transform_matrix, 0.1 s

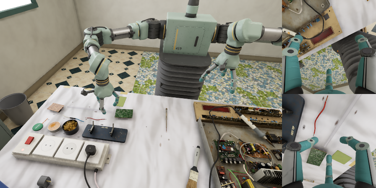R 498 -402 43, -1 0 -100, -100 -1 1, 66, tips 0 -41 147, 36 21 147, -35 20 146. L 379 141 184, 0 0 -100, 0 -100 0, 142, tips 0 82 147, 71 -41 147, -71 -41 147. Camera 1035 -167 601, -76 -8 -64, -13 99 3
right matrix: 0.006 -1.000 -0.010 0.498 -1.000 -0.006 0.001 -0.402 -0.001 0.010 -1.000 0.043; gripper: 0.066; thumb: 0.000 -0.041 0.147; index: 0.036 0.021 0.147; middle: -0.035 0.020 0.146
left matrix: 1.000 0.002 -0.003 0.379 0.002 -1.000 0.001 0.141 -0.003 -0.001 -1.000 0.184; gripper: 0.142; thumb: 0.000 0.082 0.147; index: 0.071 -0.041 0.147; middle: -0.071 -0.041 0.147

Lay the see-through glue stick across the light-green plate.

right matrix: 0.015 -1.000 -0.011 0.500 -1.000 -0.015 0.002 -0.399 -0.002 0.011 -1.000 0.035; gripper: 0.048; thumb: 0.000 -0.029 0.147; index: 0.025 0.015 0.147; middle: -0.025 0.014 0.146
left matrix: 1.000 0.002 -0.002 0.378 0.002 -1.000 0.000 0.141 -0.002 0.000 -1.000 0.184
